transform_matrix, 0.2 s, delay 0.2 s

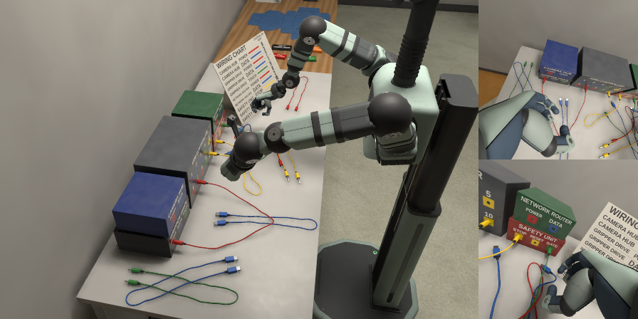R 520 -266 915, 13 30 -94, 93 -37 1, 14, tips 14 21 90, 14 59 91, 5 37 63, -8 34 56. L 477 315 1151, -11 -84 -52, -64 -35 69, 14, tips 14 -21 90, 14 -58 91, 5 -36 62, -8 -33 55. Base. Camera 292 1127 1867, 17 -74 -65, -98 -21 -1
right matrix: 0.352 0.927 0.128 0.520 0.877 -0.374 0.301 -0.266 0.327 0.007 -0.945 0.915; gripper: 0.014; thumb: 0.014 0.021 0.090; index: 0.014 0.059 0.091; middle: 0.005 0.037 0.063; ring: -0.008 0.034 0.056
left matrix: 0.764 -0.635 -0.111 0.477 -0.410 -0.345 -0.844 0.315 0.498 0.691 -0.525 1.151; gripper: 0.014; thumb: 0.014 -0.021 0.090; index: 0.014 -0.058 0.091; middle: 0.005 -0.036 0.062; ring: -0.008 -0.033 0.055
base: 0.000 0.000 0.000

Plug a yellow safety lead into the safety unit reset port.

right matrix: 0.269 0.963 0.027 0.547 0.958 -0.270 0.094 -0.253 0.098 0.001 -0.995 0.902; middle: 0.005 0.036 0.062; ring: -0.008 0.033 0.056
left matrix: 0.764 -0.635 -0.112 0.478 -0.410 -0.345 -0.844 0.315 0.498 0.691 -0.524 1.151; thumb: 0.014 -0.021 0.091; middle: 0.005 -0.036 0.063
